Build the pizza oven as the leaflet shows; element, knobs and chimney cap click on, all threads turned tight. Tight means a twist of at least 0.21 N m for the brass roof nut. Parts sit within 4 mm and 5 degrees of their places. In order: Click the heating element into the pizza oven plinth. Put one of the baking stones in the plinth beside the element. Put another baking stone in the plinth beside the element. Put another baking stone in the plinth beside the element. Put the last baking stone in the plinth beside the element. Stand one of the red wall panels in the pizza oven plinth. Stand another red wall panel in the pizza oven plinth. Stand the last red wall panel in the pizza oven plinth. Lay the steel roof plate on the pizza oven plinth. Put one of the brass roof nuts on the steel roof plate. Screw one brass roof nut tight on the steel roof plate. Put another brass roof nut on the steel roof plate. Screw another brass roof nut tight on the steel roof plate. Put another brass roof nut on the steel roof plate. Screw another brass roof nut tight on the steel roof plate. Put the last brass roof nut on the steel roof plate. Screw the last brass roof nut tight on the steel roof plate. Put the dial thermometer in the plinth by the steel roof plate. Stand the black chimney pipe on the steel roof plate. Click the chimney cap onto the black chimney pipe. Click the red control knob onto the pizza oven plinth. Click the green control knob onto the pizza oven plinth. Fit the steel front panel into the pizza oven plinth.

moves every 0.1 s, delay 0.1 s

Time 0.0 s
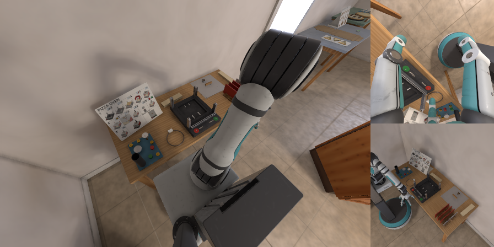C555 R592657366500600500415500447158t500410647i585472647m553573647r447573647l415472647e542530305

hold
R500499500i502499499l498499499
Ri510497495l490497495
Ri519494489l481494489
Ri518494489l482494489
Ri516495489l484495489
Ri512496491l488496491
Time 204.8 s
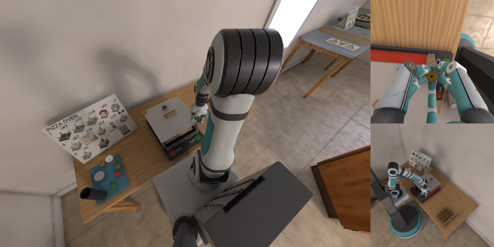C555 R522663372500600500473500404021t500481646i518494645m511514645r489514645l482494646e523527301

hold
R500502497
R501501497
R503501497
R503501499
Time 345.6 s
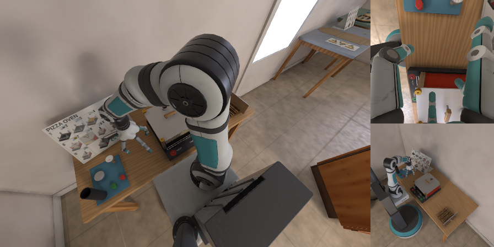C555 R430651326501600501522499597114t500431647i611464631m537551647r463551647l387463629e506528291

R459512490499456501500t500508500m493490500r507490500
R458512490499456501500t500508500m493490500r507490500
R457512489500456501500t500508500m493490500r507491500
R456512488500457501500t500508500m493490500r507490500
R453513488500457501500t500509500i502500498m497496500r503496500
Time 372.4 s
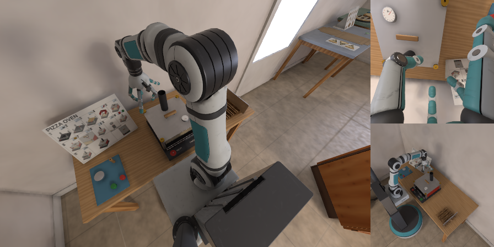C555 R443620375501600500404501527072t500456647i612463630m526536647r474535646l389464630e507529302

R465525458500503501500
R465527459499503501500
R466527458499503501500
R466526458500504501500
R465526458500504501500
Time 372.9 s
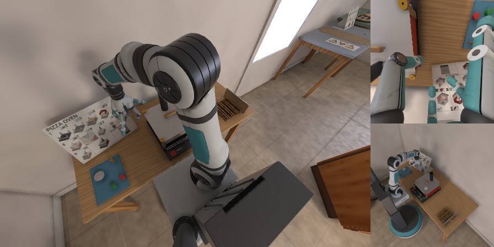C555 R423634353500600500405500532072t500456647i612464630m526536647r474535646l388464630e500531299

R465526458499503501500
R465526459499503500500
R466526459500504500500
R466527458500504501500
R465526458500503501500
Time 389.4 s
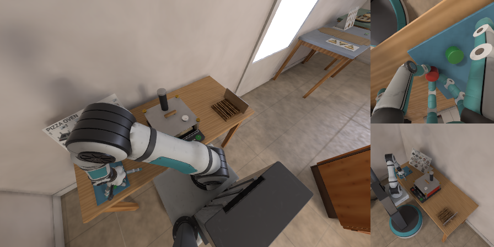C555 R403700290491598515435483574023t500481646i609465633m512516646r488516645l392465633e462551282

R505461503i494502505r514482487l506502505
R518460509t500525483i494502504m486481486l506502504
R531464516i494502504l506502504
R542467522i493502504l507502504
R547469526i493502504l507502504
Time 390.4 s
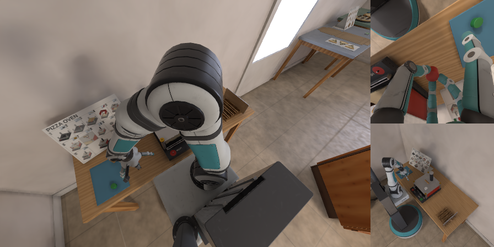C555 R432668305490598514435483574023t500482645i591470644m512516645r489516645l409470644e503528286

R505497503
hold
hold
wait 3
R500500501
hold
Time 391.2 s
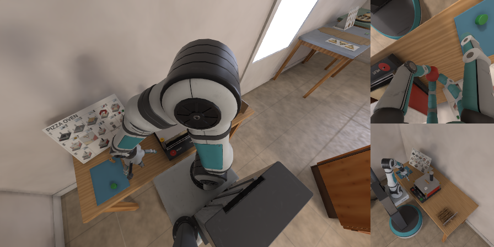C555 R435666307491599515435483574023t500482645i590471645m512516645r489516645l410471645e506527286

hold
hold
hold
B498494500
B494483500
B490470500
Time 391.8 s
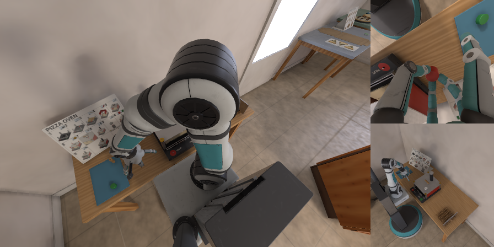C555 R436667307491599515435483574023t500482645i590471645m512516645r489516645l410471645e506527286

B486460500
B483452499
B481447499
B481445500
B481446500
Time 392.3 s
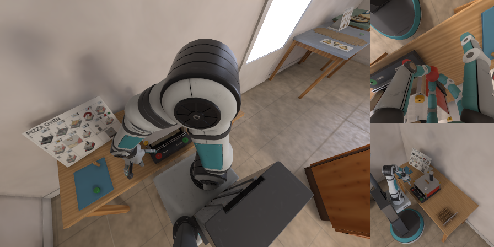C555 R435667307491599515435483574023t500482645i590471645m512516645r489516645l410471645e503527285

B482450499
Rt500525483i499500500m485482486l501500501 B485457499
B488466500
B492476500
B496488500
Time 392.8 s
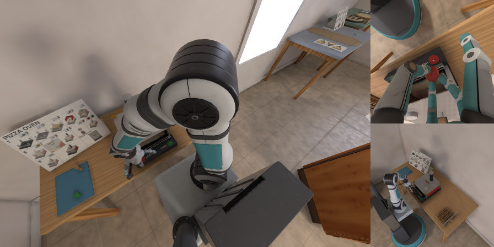C555 R435667307491598515435483574023t500482645i589471645m511516645r488516645l410471645e503527286

hold
hold
hold
hold
hold
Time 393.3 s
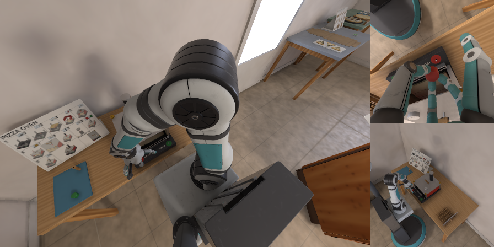C555 R435667307491599515435483574023t500482645i589471645m511516645r488516645l411471645e506527286

R501504500
R499510499
R498518498
R497523499
R495522505
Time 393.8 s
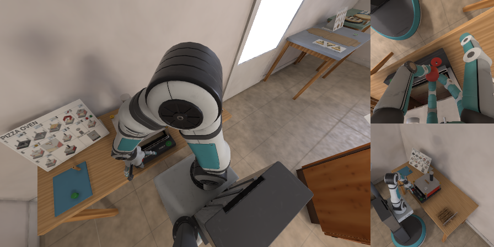C555 R434673307491599515435483574023t500482645i589471645m511516645r488516645l411471645e501528287

R493517512500499501500
R492513514
R492510513
R496506508
R499502503
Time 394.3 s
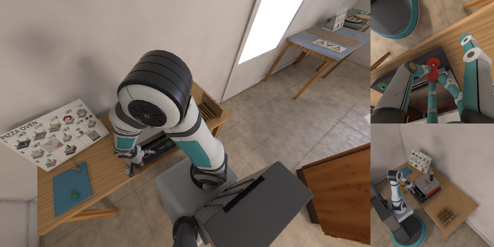C555 R430681312490598514434483573023t500482645i589471645m511516645r488516645l411471645e490533291

hold
hold
hold
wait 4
R499505502
R497512504
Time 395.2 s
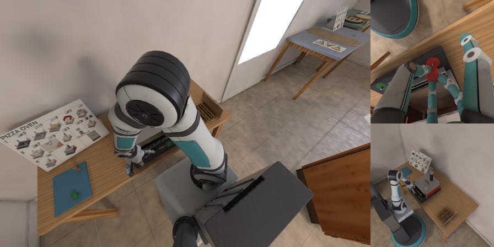C555 R430681313490598515434483573023t500482645i589471645m511516645r488516645l411471645e489533291

R497516504
R498515502500501500500
R499512501
R501508500500500500500
R501506500
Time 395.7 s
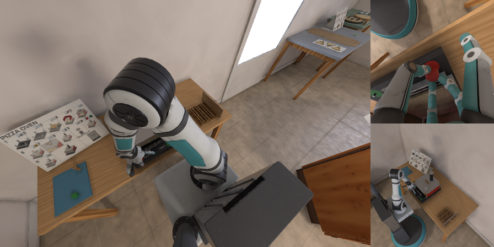C555 R428689314491598515435483574023t500482645i589471645m511516645r488516645l411471645e481537293

R502508500
R502508500m486480486r514480486l500500499
hold
hold
R500505501
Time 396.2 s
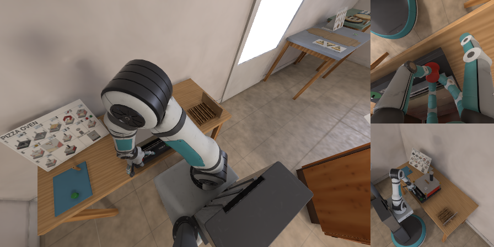C555 R427689314490598515435482574023t500484643i589471645m511518646r488518646l411471645e480538294

R499502501
R499502500
R500503498
R502503498
R503503498
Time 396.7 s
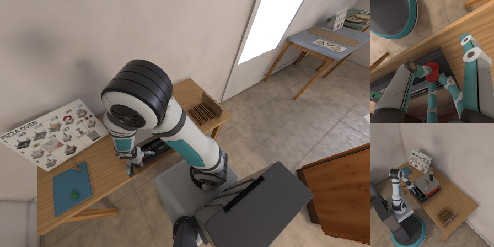C555 R427689314491598515435483574023t500484643i589471645m511518646r487518646l411471645e480538293

R504503499
R505503501
R505503502
R504503503
R503503503
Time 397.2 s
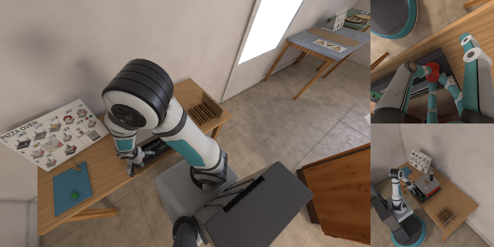C555 R428689314490598515435482574023t500484643i589471645m511518646r488518646l411471645e481537293

R502503503
R500503503
R499503502
R500505500
R502508499
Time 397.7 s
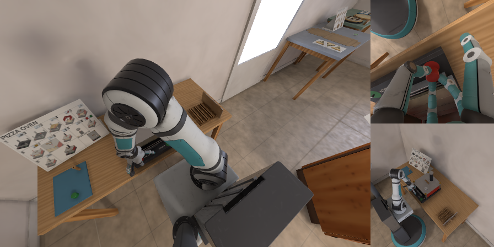C555 R428689315490598515435483574023t500484643i589471645m511518646r488518646l411471645e480538294

hold
R502507499
hold
hold
R500504501
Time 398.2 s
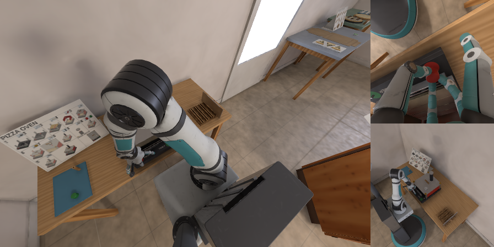C555 R427690314490598515435482574024t500485643i589471645m511518646r487518646l411471645e480538294

R498502501
R498502499
R500502498
R502502497
R503503497
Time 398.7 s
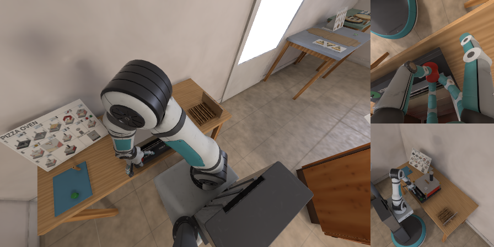C555 R427689314491598515435483574024t500484643i589471645m511518646r487518646l411471645e480538293

R505502497
R506502498
R507503499
R507502501
R506502503
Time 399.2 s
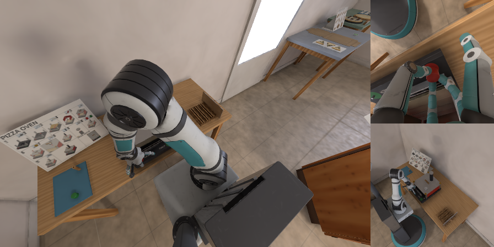C555 R428689313490598515435482574024t500484643i589471645m511518646r488518646l411471645e481537293

R504502504
R503501504
R502500504
R500500504
R499500504m483480484r512479486l500500501
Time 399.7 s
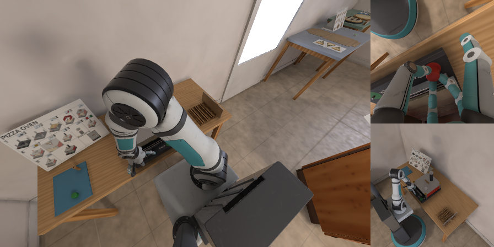C555 R429690314490598514435483574023t500483644i589471645m513517646r489518646l411471645e481538294

R498500504
R497500503
R498502501m484481485r512481486
R500504500
R501504500
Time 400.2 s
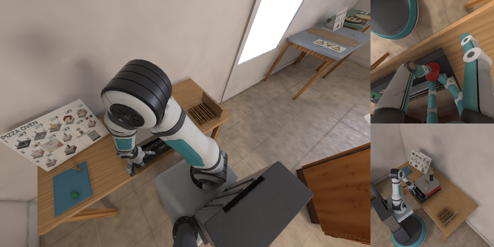C555 R428690314491599514435483574023t500483644i589471645m511517646r488517646l410471645e479538294

hold
hold
R501500501t500519488m489485490r510485490
Rt500507496m496495497r504495497
Rt500499500m501500500r500501500
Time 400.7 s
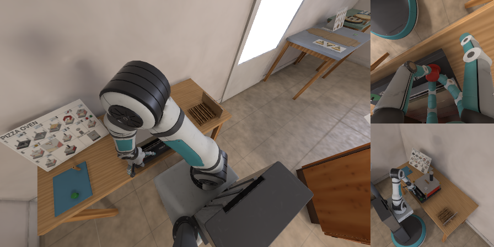C555 R428691314491599514435483574024t500483644i589471645m511517646r488517646l411471645e479538294

hold
Rt500499500m500501500r499501500
R500500501
Rt500499499m500501499r499502500
R501499501
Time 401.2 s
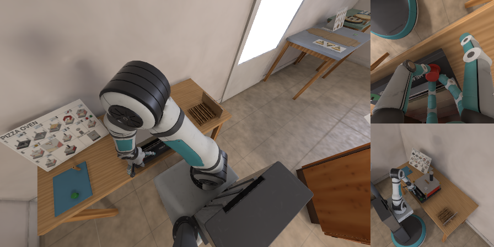C555 R428691314491598515435483574027t500480644i589471645m512519646r487517646l411471645e479538294

R501495501r499503501
R501491501t500501500m500501500
R501486500r499502501
R502484500t500500501i504499498m501501501r499501500l496499498
R501489500t500498502i513496493m502501501l487496493
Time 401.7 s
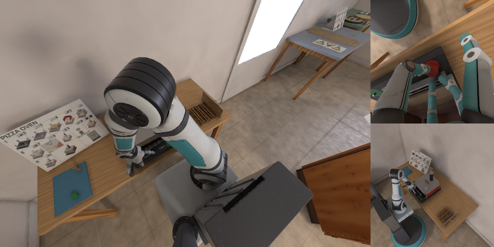C555 R428687314490598515435483574029t500480644i589471645m512520645r486520647l411471645e482537293

R501496500t500496502i513496492l484495489
Ri513496492l485495490
Rt500499501i515495489m500499500r501499500l488496490
Rt500503501m498496500r503496500
R501499500
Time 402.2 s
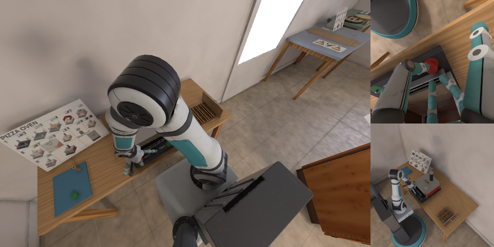C555 R428685314491598515435483574033t500476646i608465633m514520646r486520646l392465634e484535293

Rt500505500m498496500r503496500
Rt500505500m497496500r503496500
Rt500505500r503496500
Rt500505500m497496500r503496500
Rt500505500m497496500r503496500
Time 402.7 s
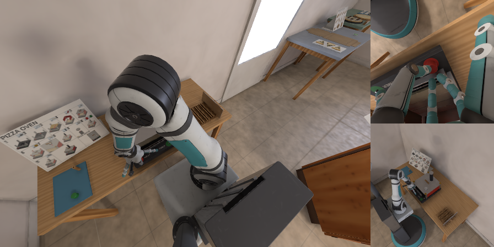C555 R428685314491598515435483574019t500484647i613463629m510514647r490514647l388463630e484535293

Rt500505500m497496500r503496500
Rt500504500m497496500r503496500
Rt500503498m498498498r502497498
Rt500511493i497501503m494492494r506491494l502501502
Rt500501500i500500499m499499500r501499500l500500499
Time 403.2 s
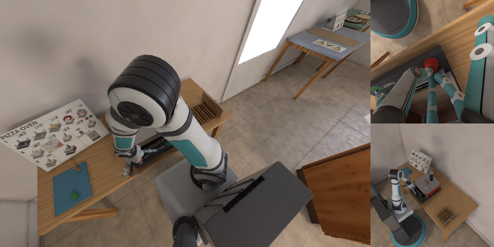C555 R428685314491598515435483574006t500490646i613463629m507509646r493509646l388463630e484535293

Rt500505497i498501501m496495497r504495497l501500501
R501500500t500506497i495502505m495495497r505495496l505502504
R500501500t500513492i495502504m491490492r509490492l506502505
Rt500512492i493502505r509490492l506502505
R501500500t500505497i494502505m495496496r506495496l506502505
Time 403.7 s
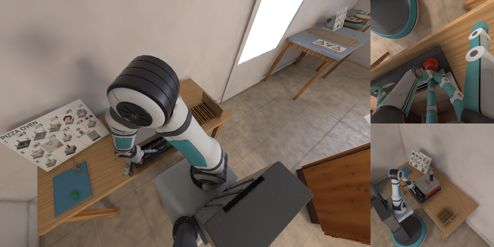C555 R428686314491598515435483574000t500496643i606466636m506506645r494506645l393465634e484536293

R502501500t500498501i494502504m498500500r502500500l506502505
R502506500t500496501i494502504m499502500r501502500l506502504
R501511500t500497501i498500501
R501514500t500496502i514495489m499502501r501502501l489496490
R501515500l488496491
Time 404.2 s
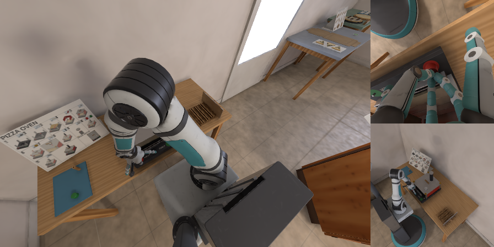C555 R428688314490598515435483574001t500494643i598468641m507507645r493507645l401468640e481537293

R501516500t500501500i510497492m497498498r504498498
Rt500509495i500500499m493492494r508492494l501501501
R501516501t500516489i495502504m489486489r513486488l506502505
R502514500i495502504r513487489
R503508500t500507494i499501502m493493494r509492493l501500501
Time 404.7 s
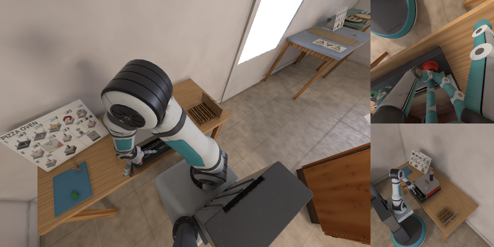C555 R426689314489598515435482574000t500497642i608465633m506505643r492505643l393465634e479538294

R504500500t500494501i503499497m500502500r502503500l496499497
R503494500499500499500t500486504i506498495m505509503r497510503l494498494
R502488500t500486505i506498495m505509503r496510503l495498495
R502489500l497499497
Rl498499498
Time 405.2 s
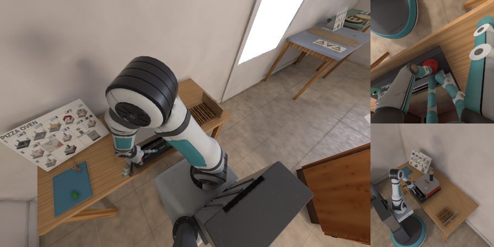C555 R428686314491598514435483574017t500484646i613464629m509513646r490513646l391464632e483536293

hold
Rl496499496
R501498500
R504494496
R507490492
R510484486
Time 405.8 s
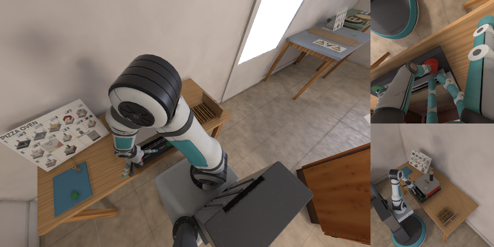C555 R429684313491599514435483574021t500481647i613464629m511515646r489515647l390464632e485535292

R511477484
R507471488
R498468493t500498500m501501500r499502500
R483470491t500495500m503504500r497504500
R469476485499499500500t500492500m505507500r495507500
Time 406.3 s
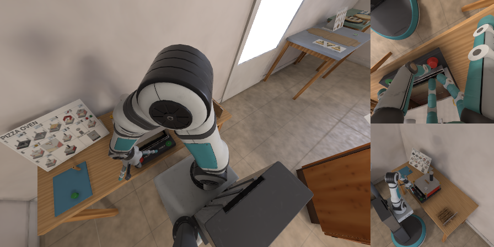C555 R430670307490598515435483574023t500480647i613464630m511515646r488516646l390464632e498529287

R456489480499498500500t500492500m506507500r495507500
R449500476499497500500
R445506474500497501500
R444506474499497502500
R444505474499496501500
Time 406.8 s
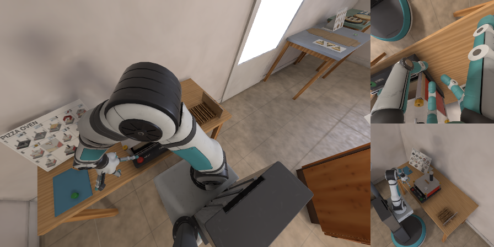C555 R404668295490599514432483571041t500472647i613464630m517523646r483523646l390464632e486534285

R445505474499496501500
R445506473499497502500
R444505473499497502500
R444505474499496502500
R444505474499496502500
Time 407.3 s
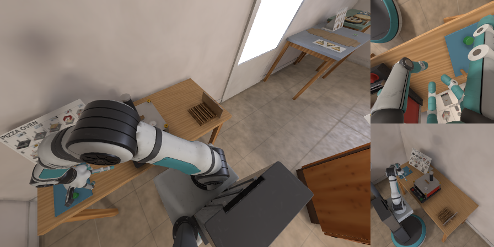C555 R373671281488599511428483567042t500472647i613464630m517523646r483523646l390464632e466548280

R445505474499497501500
R447506474499498501500
R454513478499498502500
R464520483
R479522490
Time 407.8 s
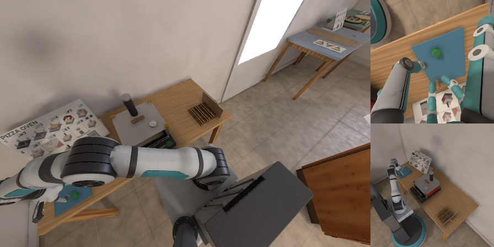C555 R345677268487599509425484564042t500472647i613464630m517523646r483523646l390464632e448570274

R492520496
R498511500
R501504500
hold
hold
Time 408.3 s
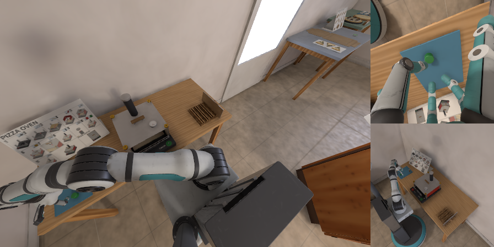C555 R341684266486599509425483564042t500472647i613464630m517523646r483523646l390464632e443581272

hold
hold
hold
R501499500500499500500
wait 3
R502503500
R503510500
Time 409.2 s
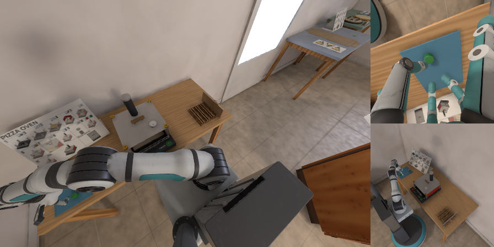C555 R341684266486599509424483563042t500472647i613464630m517523646r483523646l390464632e443581273

R503521499
R502528499
R501528500
R501524500500500501500t500502500m499500500r501499500l497499497
R502517500t500506500m497497500r503496500
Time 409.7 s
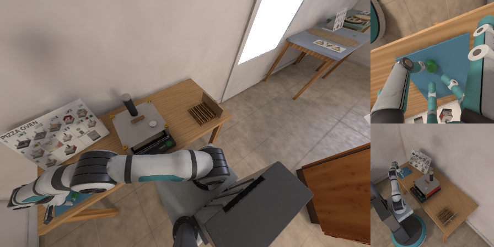C555 R341696266486599509424483563042t500472647i613464630m517523646r483523646l390464632e441587272

R502510500m495494500r505493500
R501504500t500506500m494492500r503496500
Rt500505500m497496500r503496500
Rt500502500r501499500l498499498
Rt500509495i499500501m496494496r505493496l499500499
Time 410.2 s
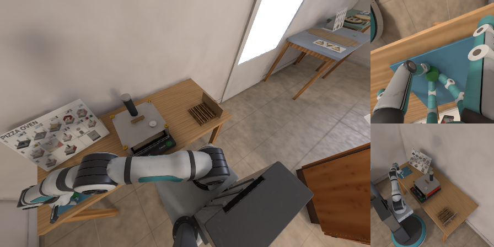C555 R341701266485598509424483563028t500478647i613464630m512518647r487518647l389464631e440590272

Rt500517490i496501504m491487492r510487492l502501502
Ri492502507m491487492l506502505
Rt500516491r509488492l507502506
R502498499t500516490i493502505m491487492r509488492l507502505
Ri494502505l506502504
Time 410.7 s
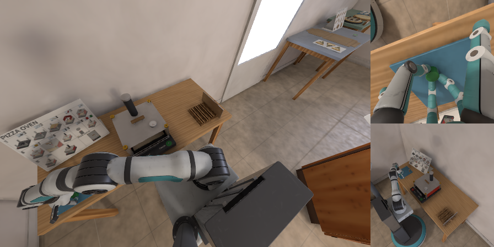C555 R341701266485598509424483563024t500480646i607465635m512517646r488516646l394466635e440590272

Rl504501503
Rt500517490i494502504m491487491r509487492l506502504
Rt500518489i497501502m490486490r510487491
R501496500l502501501
R501490500i498501501l502500501
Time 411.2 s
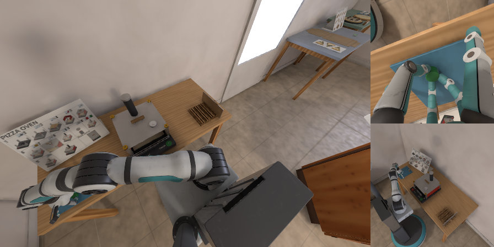C555 R341701266485598509424483563024t500481646i598468641m512516646r488516646l403468642e440590272

R503480501
R507469503500501500500i497501501l503501501
R516465509500502500500i497501502l502501501
R528469517500503500500i496501502l502501501
R539474523500504500500i496502502l503501502
